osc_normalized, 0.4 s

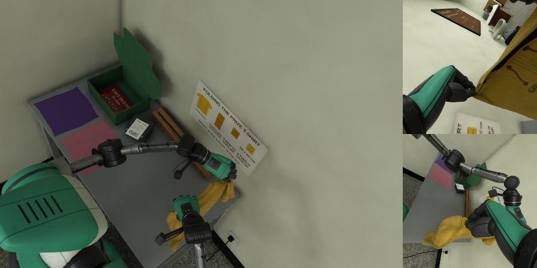R 355 -171 476, 18 0 -98, 37 93 7, 0, tips 20 50 121, 15 61 126, 3 52 124, -13 50 122, -28 51 110. L 580 -171 475, 52 -29 -80, -11 91 -40, 0, tips 15 -41 126, 21 -54 127, 2 -51 126, -13 -47 121, -27 -49 109. Base. Camera 7 -356 1534, 48 30 -82, 74 -64 19

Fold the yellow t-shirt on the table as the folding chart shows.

[-0.003, -0.287, -0.092, 0.000, 0.000, 0.000, 1.00, 0.000, 0.000, 0.000, 0.000, 0.000, 0.000, 0.000, 0.000, 0.000, 0.000, 0.000, 0.000, 0.000, 0.000, 0.000, 0.002, -0.285, -0.094, -0.086, -0.043, -0.052, 1.00, 0.000, 0.000, 0.000, 0.000, 0.000, 0.000, 0.000, 0.000, 0.000, 0.000, 0.000, 0.000, 0.000, 0.000, 0.000, 0.000, 0.000, 0.000]
